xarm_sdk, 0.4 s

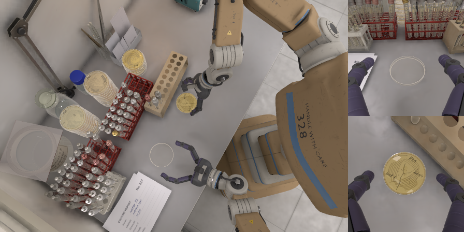R 387 -287 50, 41 2 -91, 5 -100 -1, 102, tips 0 -60 146, 0 58 147. L 504 -71 86, 75 -58 -31, -61 -79 1, 105, tips 0 61 146, 0 -61 147. Camera 482 -27 905, -3 -23 -97, -97 24 -3
right.set_servo_cartesian([387.4, -286.6, 49.9, -179.7, -23.9, 2.6])
right.set_gripper_position(687)
right.move_thumb(0.0, -60.2, 146.0)
right.move_index(0.0, 58.2, 146.9)
left.set_servo_cartesian([503.7, -70.9, 85.8, 178.9, -71.9, -36.6])
left.set_gripper_position(711)
left.move_thumb(0.0, 61.3, 145.7)
left.move_index(0.0, -60.8, 146.9)

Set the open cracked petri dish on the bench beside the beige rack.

right.set_servo_cartesian([376.4, -287.3, 117.4, -179.8, -23.8, 2.6])
right.set_gripper_position(690)
right.move_thumb(0.0, -60.2, 145.9)
right.move_index(0.0, 59.7, 146.7)
left.set_servo_cartesian([485.2, -56.8, 112.5, 178.9, -72.0, -36.6])
left.set_gripper_position(712)
left.move_thumb(0.0, 61.2, 145.7)
left.move_index(0.0, -60.8, 146.8)
